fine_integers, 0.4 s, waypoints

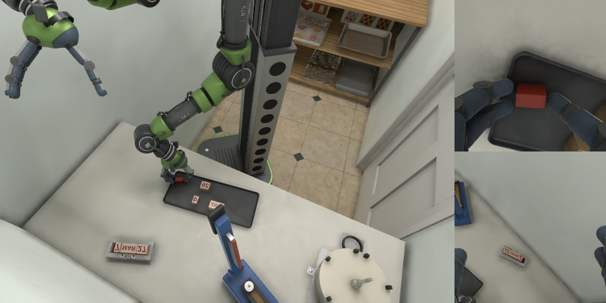R 472 392 542, 6 81 -58, 94 15 31, 126, tips 0 -75 146, 12 74 147, -12 74 147. L 310 358 30, 2 10 -100, -97 25 0, 34, tips 0 26 146, 12 -25 147, -12 -25 146. Base. Camera 231 835 896, -12 -54 -83, -98 21 1
47242,39214,54221,-14290,-19773,-10666,12610,0,-7484,14559,1152,7364,14674,-1151,7363,14674,31019,35805,3025,-18795,24192,985,3379,0,2567,14574,1152,-2536,14658,-1151,-2508,14647,0,0,0

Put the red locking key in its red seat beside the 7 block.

47227,39214,54210,-14290,-19775,-10666,12610,0,-7483,14560,1152,7361,14675,-1152,7361,14675,31021,35804,3412,-18791,24189,987,2706,0,2070,14478,1152,-2160,14656,-1152,-2117,14646,3,1,-2
